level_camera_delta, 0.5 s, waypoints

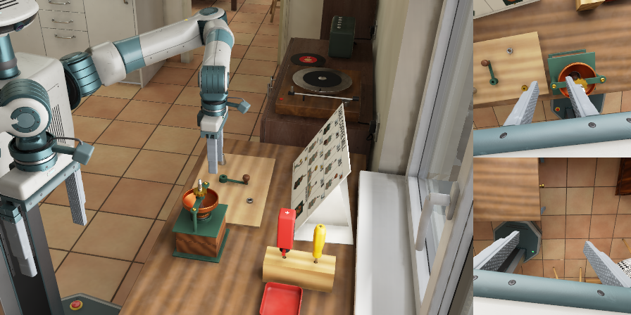R -307 620 694, 0 100 0, -36 0 -93, 128. L -52 827 1263, 1 100 0, -20 1 -98, 54. Base. Camera 1080, 0 54 84, 100 -1 0

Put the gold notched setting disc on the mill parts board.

R500500499500500500500 L456495444500500501500 B500500500
